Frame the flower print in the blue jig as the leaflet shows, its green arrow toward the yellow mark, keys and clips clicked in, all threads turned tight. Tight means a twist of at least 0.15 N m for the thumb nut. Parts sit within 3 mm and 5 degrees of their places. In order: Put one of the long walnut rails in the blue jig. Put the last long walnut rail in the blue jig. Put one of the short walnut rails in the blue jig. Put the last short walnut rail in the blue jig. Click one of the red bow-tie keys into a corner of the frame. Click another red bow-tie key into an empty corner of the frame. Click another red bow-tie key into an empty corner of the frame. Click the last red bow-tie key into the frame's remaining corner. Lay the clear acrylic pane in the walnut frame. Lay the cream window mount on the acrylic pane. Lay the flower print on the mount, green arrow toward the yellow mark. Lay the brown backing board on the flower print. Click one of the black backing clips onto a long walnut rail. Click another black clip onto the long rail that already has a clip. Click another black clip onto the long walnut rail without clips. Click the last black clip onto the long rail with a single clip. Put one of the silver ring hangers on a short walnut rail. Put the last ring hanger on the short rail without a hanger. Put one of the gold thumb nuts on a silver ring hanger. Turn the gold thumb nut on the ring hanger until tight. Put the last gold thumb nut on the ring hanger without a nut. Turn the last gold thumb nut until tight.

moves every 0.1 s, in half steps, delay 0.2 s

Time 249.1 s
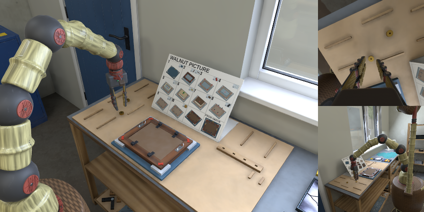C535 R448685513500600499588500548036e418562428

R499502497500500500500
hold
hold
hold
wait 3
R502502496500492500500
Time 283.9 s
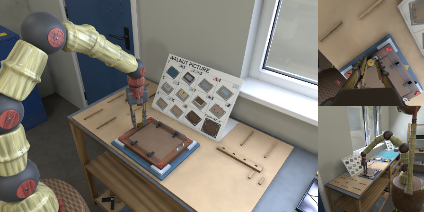C535 R475686478500600499593501536029e426555408

R501498498500386500500
R499496497501386498500
R499496497501388498500
R500496496500388500487
R500498496500386500500
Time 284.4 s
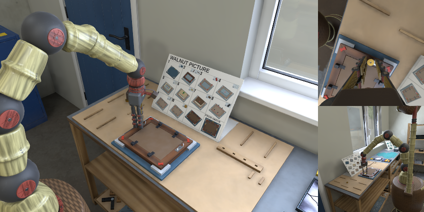C535 R476686478500600500516500599029e426555408

R501498498502394501500
R501496498500434500500
R499496497500476500500
R499496497
hold
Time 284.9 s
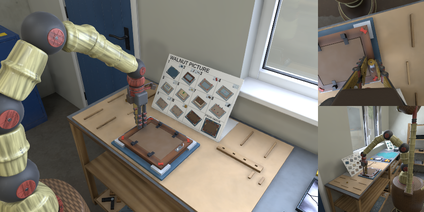C535 R476686478500600500439500579024e426555408

hold
hold
R499496497500546500490
R499496497500594500500
R499496497500612500500
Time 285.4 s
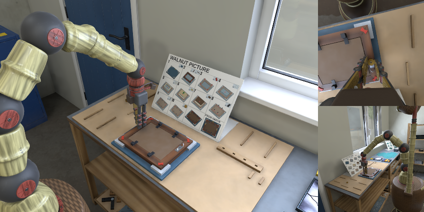C535 R476686478500600500442500581022e426555408

R499496497500612500500
R499496497500612500500
R501496498500614500500
R501496498500614500500
R501496498500612500500
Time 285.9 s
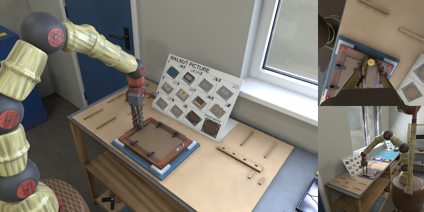C535 R476686478500600500539500592022e426555408

R501496498502612501500
R501496498502614501500
R500496500500614500500
R501496498500496500510
R501496498502448501506
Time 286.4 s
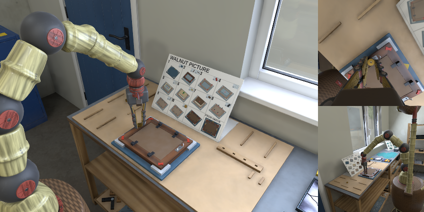C535 R475686477500600500599500512022e426555408

hold
hold
hold
R500498496500500500484
hold
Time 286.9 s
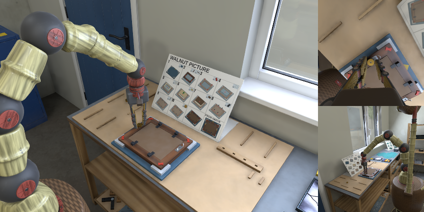C535 R476686478499600500597501525028e426555408

hold
hold
hold
hold
hold
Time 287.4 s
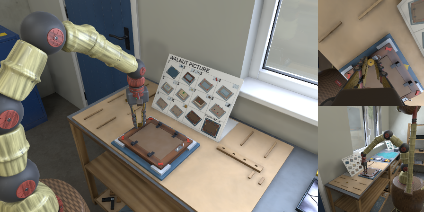C535 R476686478499600500597501525022e426555408

R499498497500508500500
R499498497500520500500
R499498497500528500500
R499498497500530500500
R499498497500522500500
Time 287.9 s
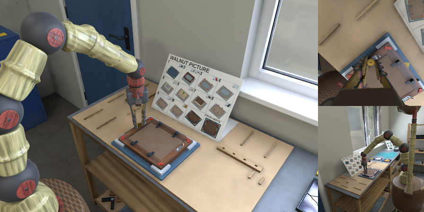C535 R476686478500600500599500516022e426555408

hold
hold
R501496498500502500510
R501496498500502500507
hold
hold
